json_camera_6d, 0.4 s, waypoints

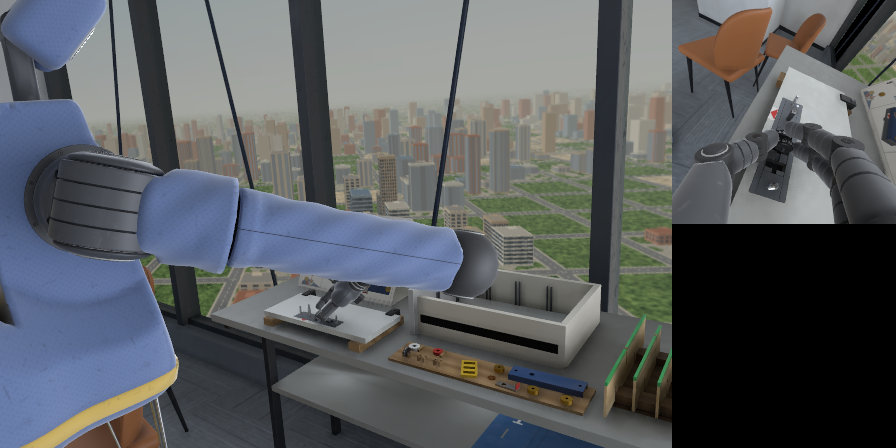R -39 254 1574, -53 54 65, 42 -51 75, 11, tips 0 -18 176, 15 9 176, -15 21 178. Base. Camera 684, -8 -97 -23
{"arm": {"position": [-0.039, 0.254, 1.574], "rotation": [-0.740, -0.671, -0.043, 0.416, -0.507, 0.755], "gripper": 0.011, "thumb": [0.000, -0.018, 0.176], "index": [0.015, 0.009, 0.176], "middle": [-0.015, 0.021, 0.178]}, "base": [0.000, 0.000, 0.000]}

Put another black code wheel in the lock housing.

{"arm": {"position": [-0.038, 0.263, 1.577], "rotation": [-0.741, -0.670, -0.043, 0.416, -0.508, 0.755], "gripper": 0.000, "thumb": [0.000, -0.010, 0.174], "index": [0.015, 0.009, 0.176], "middle": [-0.015, 0.008, 0.173]}, "base": [0.000, 0.000, 0.000]}
